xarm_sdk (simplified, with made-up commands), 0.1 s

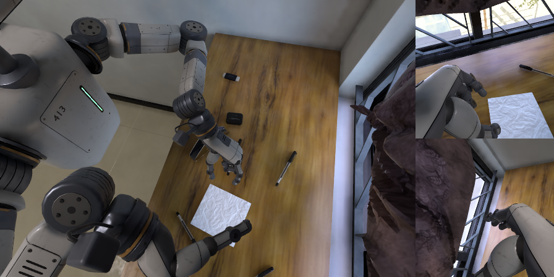R 531 -202 390, 86 36 -37, 21 -90 -38, 96, tips 15 -12 123, 21 106 124, 4 106 125, -13 107 122, -28 104 102. L 459 -20 145, 4 -50 -86, -100 -2 -4, 30, tips 15 -15 125, 15 -78 125, 6 -44 74, -10 -40 66, -22 -40 60. Camera 497 -174 730, -17 40 -90, 96 28 -6
right.set_servo_cartesian([530.7, -201.7, 389.7, -134.3, -57.7, -27.7])
right.set_gripper_position(850)
right.move_thumb(14.9, -12.0, 123.1)
right.move_index(21.1, 105.6, 124.2)
right.move_middle(3.9, 106.3, 125.3)
right.move_ring(-12.6, 106.7, 121.6)
right.move_little(-28.2, 104.3, 102.2)
left.set_servo_cartesian([458.7, -20.1, 145.1, -177.4, -30.1, -90.4])
left.set_gripper_position(270)
left.move_thumb(14.6, -15.4, 124.6)
left.move_index(15.2, -78.2, 125.2)
left.move_middle(6.1, -43.6, 74.2)
left.move_ring(-9.7, -40.4, 66.3)
left.move_little(-21.6, -39.5, 59.6)

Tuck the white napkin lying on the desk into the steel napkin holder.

right.set_servo_cartesian([530.9, -201.7, 389.7, -134.2, -57.7, -27.8])
left.set_servo_cartesian([452.5, -42.8, 114.6, -179.6, -26.5, -95.9])
left.move_thumb(14.7, -14.8, 124.3)
left.move_index(15.0, -77.8, 125.1)
left.move_middle(6.1, -43.6, 74.3)
left.move_ring(-9.7, -40.4, 66.4)
left.move_little(-21.4, -39.5, 59.7)
